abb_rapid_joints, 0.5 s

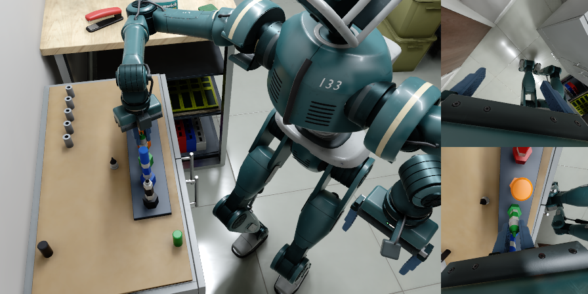R joints 69 68 -67 121 -95 97 155, 380 -290 135, 0 0 -100, -97 23 0, 18. L joints -2 111 23 129 -61 92 -136, 298 320 276, 0 0 -100, 0 -100 0, 110. Torso joints 374. Base. Camera 751 322 939, -48 -43 -77, -70 71 4
T_ROB_R: MoveAbsJ [69.1,67.9,-67.0,121.1,-95.0,96.9,154.7], vmax, fine, tool0;
T_ROB_R: g_MoveTo 17.9;
T_ROB_L: MoveAbsJ [-1.6,110.5,22.6,129.4,-61.1,92.0,-135.6], vmax, fine, tool0;
T_ROB_L: g_MoveTo 110.0;
Set_torso [373.7];
Set_base [0.0,0.0,0.0];

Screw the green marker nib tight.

T_ROB_R: MoveAbsJ [71.2,68.2,-69.4,121.1,-94.5,96.2,155.5], vmax, fine, tool0;
T_ROB_R: g_MoveTo 38.6;
T_ROB_L: MoveAbsJ [-1.6,110.6,22.7,129.4,-61.0,92.1,-135.7], vmax, fine, tool0;
Set_base [-0.1,-0.2,0.0];
